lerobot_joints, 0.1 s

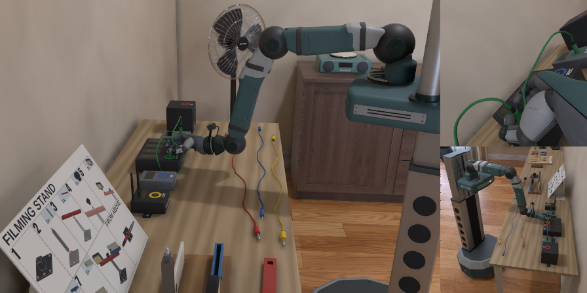R joints -13 86 82 -67 82, 721 194 77, 61 76 -23, 78 -63 0, 12, tips 17 27 107, 17 66 108, 6 44 73. Torso joints 737. Base. Camera -106 1453 698, 41 -83 -38, -90 -45 1
{"j1.pos": -13.4, "j2.pos": 85.7, "j3.pos": 81.5, "j4.pos": -66.8, "j5.pos": 82.1, "grip.pos": 13, "thumb_x.pos": 17.1, "thumb_y.pos": 27.2, "thumb_z.pos": 107.3, "index_x.pos": 17.4, "index_y.pos": 65.8, "index_z.pos": 107.6, "middle_x.pos": 6.2, "middle_y.pos": 43.6, "middle_z.pos": 73.0, "t1.pos": 737.2, "forward.pos": 0.0, "left.pos": 0.0, "turn_left.pos": 0.0}

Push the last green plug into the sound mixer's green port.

{"j1.pos": -13.1, "j2.pos": 85.1, "j3.pos": 82.9, "j4.pos": -67.7, "j5.pos": 82.1, "grip.pos": 8, "thumb_x.pos": 17.4, "thumb_y.pos": 29.3, "thumb_z.pos": 106.6, "index_x.pos": 18.2, "index_y.pos": 59.3, "index_z.pos": 108.0, "middle_x.pos": 5.7, "middle_y.pos": 43.6, "middle_z.pos": 74.6, "t1.pos": 737.4, "forward.pos": 0.0, "left.pos": 0.0, "turn_left.pos": 0.0}
